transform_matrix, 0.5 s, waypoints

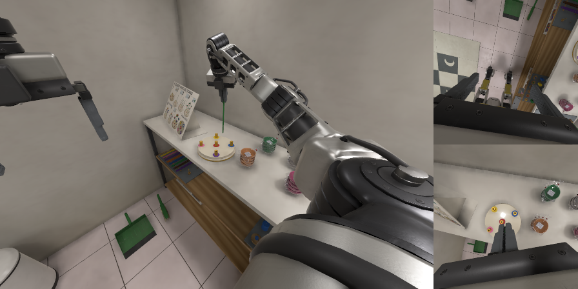R 534 -539 302, 15 -34 -93, -92 -40 0, 2. L 403 -14 373, 0 0 -100, 0 -100 0, 110. Base. Head -45 35. Camera 102 -62 503, 58 -58 -57, -71 -71 0
right matrix: 0.372 -0.916 0.151 0.534 -0.849 -0.402 -0.343 -0.539 0.375 0.000 -0.927 0.302; gripper: 0.002
left matrix: 1.000 0.001 0.000 0.403 0.001 -1.000 0.000 -0.014 0.000 0.000 -1.000 0.373; gripper: 0.110
base: 0.000 0.000 0.000
head: -0.785 0.609

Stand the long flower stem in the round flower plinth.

right matrix: 0.423 -0.890 0.171 0.552 -0.824 -0.456 -0.335 -0.523 0.376 0.001 -0.927 0.252; gripper: 0.000
left matrix: 1.000 0.001 0.000 0.404 0.001 -1.000 0.000 -0.014 0.000 0.000 -1.000 0.373
